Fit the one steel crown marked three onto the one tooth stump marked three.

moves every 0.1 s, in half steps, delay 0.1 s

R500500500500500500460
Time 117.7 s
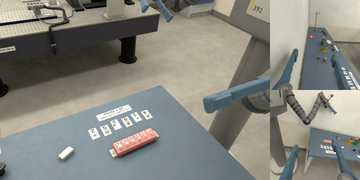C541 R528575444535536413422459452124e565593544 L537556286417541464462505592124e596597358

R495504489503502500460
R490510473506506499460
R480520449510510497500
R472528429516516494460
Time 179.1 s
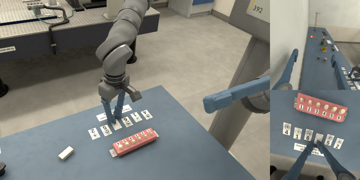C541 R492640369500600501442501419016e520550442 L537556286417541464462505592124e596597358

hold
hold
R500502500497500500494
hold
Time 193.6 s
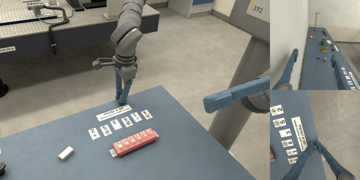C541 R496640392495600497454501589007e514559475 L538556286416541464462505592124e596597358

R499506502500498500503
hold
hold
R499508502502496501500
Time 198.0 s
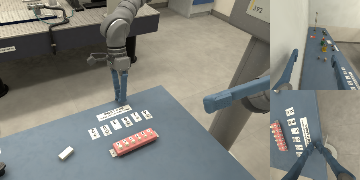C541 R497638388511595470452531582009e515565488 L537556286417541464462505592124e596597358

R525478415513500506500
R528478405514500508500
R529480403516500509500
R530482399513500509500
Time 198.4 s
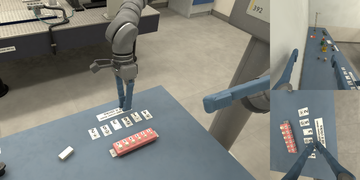C541 R501634373507597477451523584009e515562472 L537556286417541464462505592124e596597358

R531486400513500509500
R530492401513500509500
R530498409513500509500
R528502419511500508500
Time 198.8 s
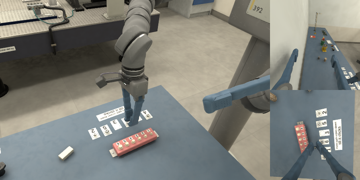C541 R507632356503599486450513586009e519558449 L537556286417542464462505592124e596597358

R523508436508500506500
R519512452507500505500
R512512469
R507510483502500504500
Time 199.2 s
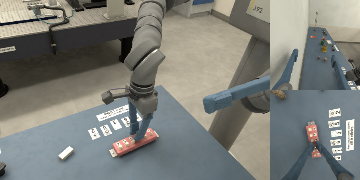C541 R511633345499600492450507586009e527556432 L537556286417541464462505592124e596597358

hold
R501502496
hold
hold
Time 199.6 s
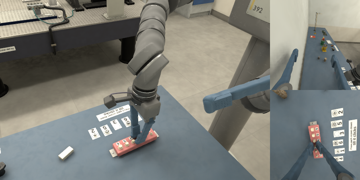C541 R512634343498600492450506586009e529556429 L537556286417541464462505592124e596597358

R500500500
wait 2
R500500500498500499500
R501502498
hold
R500504500
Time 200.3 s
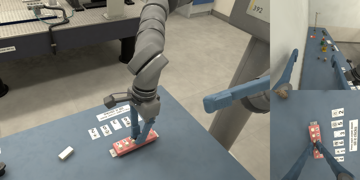C541 R512634343498600491450507586009e529556430 L537556286417541464462505592124e596597358

R500502500
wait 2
R500502500
R500504500
hold
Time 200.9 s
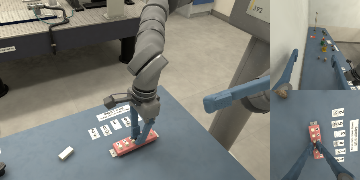C541 R512635343499600491450507586009e529557430 L537556286417541464462505592124e596597358

hold
hold
R500500500500500500506
hold
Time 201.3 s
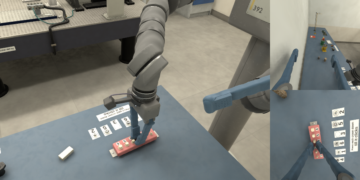C541 R512635343499600491450507586009e529557429 L537556286417541464462505592124e596597358

hold
hold
hold
hold
hold
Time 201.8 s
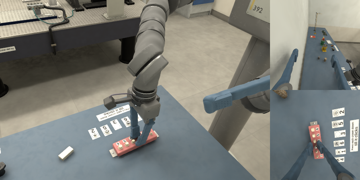C541 R512635343499600491450507586015e529557429 L537556286417541464462505592124e596597358

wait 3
R499500502
R500494503508500503500
R499488504513502506500
R502486501513500506500
hold
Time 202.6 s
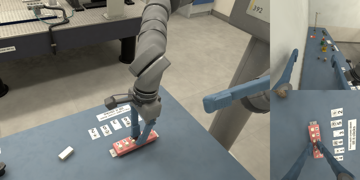C541 R512634343496600496450502587015e530555428 L537556286417541464462505592124e596597358

R500498500502500501500
R500500500
hold
R500500500500500500484
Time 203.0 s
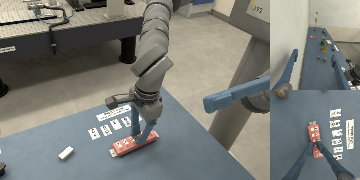C541 R512633343495600497450500587015e531554426 L537556286417541464462505592124e596597358

hold
hold
hold
hold
hold
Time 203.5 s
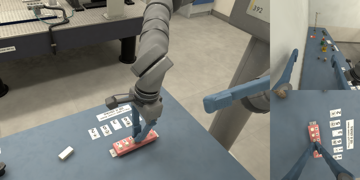C541 R512633343495600497450500587000e531554426 L537556286417541464462505592124e596597358

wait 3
R500502500
R498506499
R498510499
R500512500
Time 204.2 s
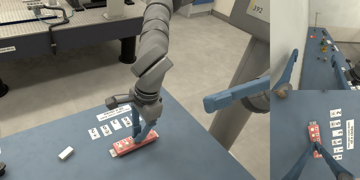C541 R512633343495600497450500587000e531554426 L537556286417541464462505592124e596597358

R500514500
R500518500
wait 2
R500520500
R500522500
R500524500
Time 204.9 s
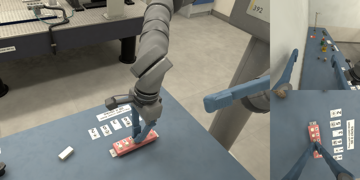C541 R512634343496600497450500587000e532554425 L538556286416541464462505592124e596597358

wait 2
R500504500
R500490500
R500486500
hold
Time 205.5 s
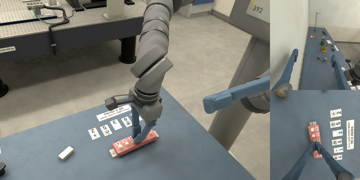C541 R512633343495600498450500587000e532554425 L537556286417541464462505592124e596597358

hold
hold
hold
R507480507496500509540
R513460516490500518500
